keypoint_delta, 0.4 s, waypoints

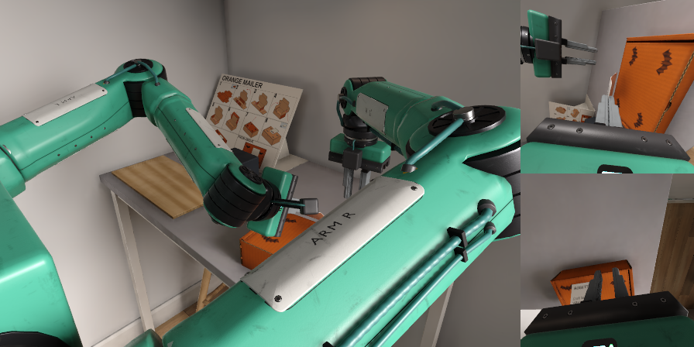R 192 375 658, 1 100 1, 80 0 -60, 20. L 63 363 595, 51 51 69, -31 86 -41, 0. Base. Camera 525, -1 44 90, 100 2 0

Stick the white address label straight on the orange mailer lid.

R499500501501501499501501499 L506501490502496501499503497 B500500500
